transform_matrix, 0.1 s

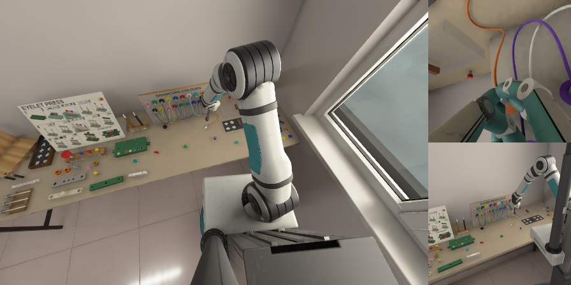R 685 134 133, 63 -14 -77, 76 33 56, 31, tips 0 28 100, 6 -2 144, 10 17 147, -14 17 147, -5 -3 144. Base. Camera 8 183 837, 48 -4 -88, -8 -100 0
matrix: -0.172 0.761 0.626 0.685 0.935 0.326 -0.139 0.134 -0.310 0.562 -0.767 0.133; gripper: 0.031; thumb: 0.000 0.028 0.100; index: 0.006 -0.002 0.144; middle: 0.010 0.017 0.147; ring: -0.014 0.017 0.147; little: -0.005 -0.003 0.144
base: 0.000 0.000 0.000

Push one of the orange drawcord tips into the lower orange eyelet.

matrix: -0.172 0.760 0.626 0.687 0.935 0.325 -0.139 0.135 -0.309 0.562 -0.767 0.133; gripper: 0.016; thumb: 0.000 0.028 0.101; index: -0.010 0.004 0.132; middle: 0.006 0.013 0.144; ring: -0.012 0.016 0.146; little: 0.013 -0.002 0.131
